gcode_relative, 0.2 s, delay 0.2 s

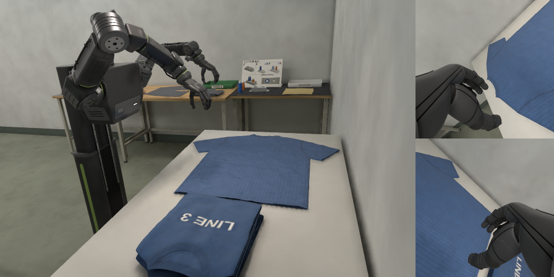R 467 7 303, 0 0 -100, 100 0 0, 48, tips 13 11 105, 18 71 106, 3 71 105, -10 70 102, -23 72 92. L 365 419 332, 0 0 -100, -100 0 0, 47, tips 13 -11 105, 18 -70 105, 3 -71 105, -10 -69 102, -23 -72 92. Base. Camera 900 -1058 583, -34 88 -34, 94 33 -8

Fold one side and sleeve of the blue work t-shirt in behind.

T1 G91 G1 X-2.2 Y-25.5 Z-25.5 A0.0 B0.0 C0.0 S41.4
T1 M100 (thumb) -0.4 -4.0 0.9
T1 M100 (index) 0.0 1.2 0.4
T1 M100 (middle) 0.0 -1.8 -0.5
T2 G91 G1 X-1.0 Y-4.7 Z-33.3 A0.0 B0.0 C0.0 S37.0
T2 M100 (thumb) -0.4 2.4 0.4
T2 M100 (middle) 0.0 1.0 0.6
